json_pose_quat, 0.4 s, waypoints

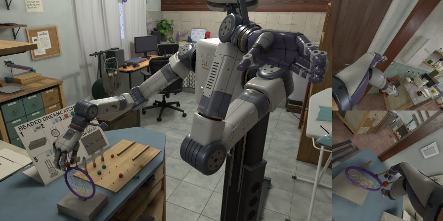R 669 -197 1043, 19 -11 -97, 79 60 9, 37, tips 15 21 125, 24 72 126, 6 73 125, -10 41 63, -22 40 57. L 383 452 1522, 77 56 -30, 55 -83 -13, 96, tips 15 12 123, 21 -106 124, 4 -106 125, -13 -107 122, -28 -104 102. Base. Camera 764 723 1620, -47 -79 -39, -86 51 -1
{"right": {"position": [0.669, -0.197, 1.043], "rotation": [0.112, 0.445, 0.889, -0.007], "gripper": 0.037, "thumb": [0.015, 0.021, 0.125], "index": [0.024, 0.072, 0.126], "middle": [0.006, 0.073, 0.125], "ring": [-0.010, 0.041, 0.063], "little": [-0.022, 0.040, 0.057]}, "left": {"position": [0.383, 0.452, 1.522], "rotation": [0.220, -0.780, -0.197, -0.551], "gripper": 0.096, "thumb": [0.015, 0.012, 0.123], "index": [0.021, -0.106, 0.124], "middle": [0.004, -0.106, 0.125], "ring": [-0.013, -0.107, 0.122], "little": [-0.028, -0.104, 0.102]}, "base": [0.000, 0.000, 0.000]}

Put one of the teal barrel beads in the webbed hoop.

{"right": {"position": [0.667, -0.198, 1.085], "gripper": 0.036, "index": [0.024, 0.073, 0.126], "ring": [-0.010, 0.041, 0.066], "little": [-0.021, 0.040, 0.058]}}
